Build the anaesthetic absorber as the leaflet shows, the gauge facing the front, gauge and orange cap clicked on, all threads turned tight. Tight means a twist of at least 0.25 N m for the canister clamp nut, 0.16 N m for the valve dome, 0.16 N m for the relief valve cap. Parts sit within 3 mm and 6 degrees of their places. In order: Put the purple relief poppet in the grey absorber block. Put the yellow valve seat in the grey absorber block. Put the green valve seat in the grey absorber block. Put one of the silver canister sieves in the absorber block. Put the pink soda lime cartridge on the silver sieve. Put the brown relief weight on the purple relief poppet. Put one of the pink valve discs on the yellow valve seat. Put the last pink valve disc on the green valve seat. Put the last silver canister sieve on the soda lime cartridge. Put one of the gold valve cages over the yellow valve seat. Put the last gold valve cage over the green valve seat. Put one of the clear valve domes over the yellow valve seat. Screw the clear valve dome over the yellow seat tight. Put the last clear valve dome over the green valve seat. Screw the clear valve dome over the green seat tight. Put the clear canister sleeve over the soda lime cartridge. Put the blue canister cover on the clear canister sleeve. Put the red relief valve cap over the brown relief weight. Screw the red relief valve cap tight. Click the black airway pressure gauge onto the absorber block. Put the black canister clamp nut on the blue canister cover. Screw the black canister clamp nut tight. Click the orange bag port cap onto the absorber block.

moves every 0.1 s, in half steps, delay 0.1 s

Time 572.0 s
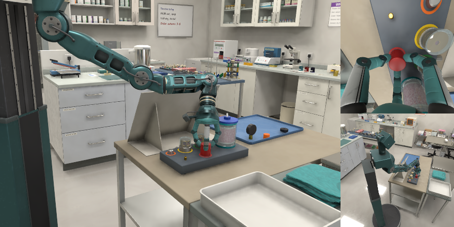C515 R531611528500600501516499599034t500475652i521512652m477513652e469544535

R502498500500464500500t500499500i501501500m499501500
R500500498500434500500t500498500i501501500m498501500
R498500500500418500500t500498500i501501500m497502500
R500500500500404500500t500498499i501501499
R500500500500392500500
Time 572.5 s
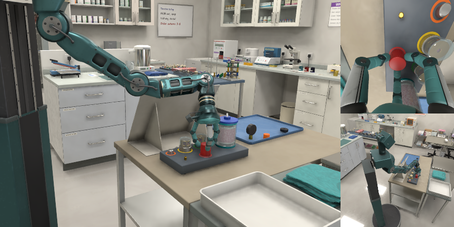C515 R532610528500600501481500598040t500472652i524514653m475514652e463554535

R498502498500388500500t500499500i502501500
R498502498500388500500
R498500498500388500500t500499501
R500498498500404498500t500503500i496498500m504498500
R502500498500448498500t500505500m509495500
